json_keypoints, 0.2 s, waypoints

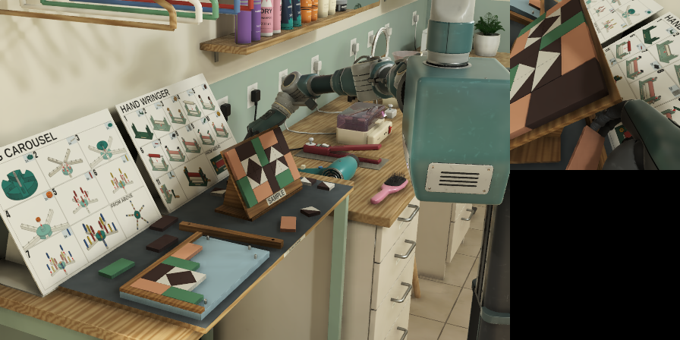R 426 -641 951, 6 10 -99, 80 59 11, 68, tips 15 3 124, 23 86 126, 7 85 125, -10 42 56, -22 41 51. Base. Camera 245 1249 1609, 10 -93 -34, -99 -11 1
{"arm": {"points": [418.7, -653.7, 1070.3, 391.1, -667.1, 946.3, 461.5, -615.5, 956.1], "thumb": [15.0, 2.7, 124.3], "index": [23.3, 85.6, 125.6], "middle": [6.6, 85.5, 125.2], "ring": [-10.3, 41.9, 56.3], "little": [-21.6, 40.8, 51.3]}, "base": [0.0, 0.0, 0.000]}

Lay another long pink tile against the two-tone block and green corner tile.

{"arm": {"points": [498.8, -571.5, 1074.7, 474.1, -595.2, 953.9, 527.4, -543.9, 955.6], "thumb": [16.0, 17.9, 124.3], "index": [23.1, 79.9, 125.6], "middle": [6.5, 78.8, 124.3], "ring": [-10.5, 42.1, 55.9], "little": [-20.8, 39.6, 52.7]}, "base": [-0.3, -0.3, 0.000]}
